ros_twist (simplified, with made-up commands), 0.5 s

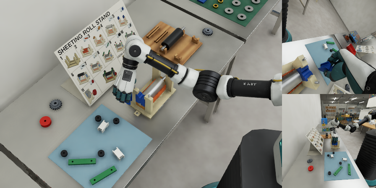R 599 -282 137, 13 -1 -99, 8 100 0, 19, tips 15 29 124, 21 64 125, 4 63 125, -12 62 121, -27 59 109. Base. Camera 435 455 1233, 8 -57 -82, -99 -14 0

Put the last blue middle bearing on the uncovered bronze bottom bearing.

twist: {linear: {x: -0.015, y: -0.044, z: 0.098}, angular: {x: 0.11, y: -0.24, z: -0.19}}
gripper: {position: 0.004}
thumb: {thumb_x: 0.000, thumb_y: 0.000, thumb_z: 0.000}
index: {index_x: 0.000, index_y: 0.000, index_z: 0.000}
middle: {middle_x: 0.000, middle_y: 0.000, middle_z: 0.000}
ring: {ring_x: 0.000, ring_y: 0.000, ring_z: 0.000}
little: {little_x: 0.000, little_y: 0.000, little_z: 0.000}
cmd_vel: {linear: {x: 0.000, y: 0.000}, angular: {z: 0.000}}
